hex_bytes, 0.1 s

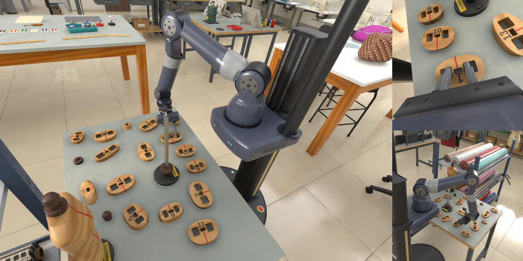R -66 686 746, 26 74 -61, -92 0 -40, 33. Base. Camera 1448, 6 65 76, 100 -9 0

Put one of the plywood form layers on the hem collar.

80080080080A7FF7F6B2F800800800
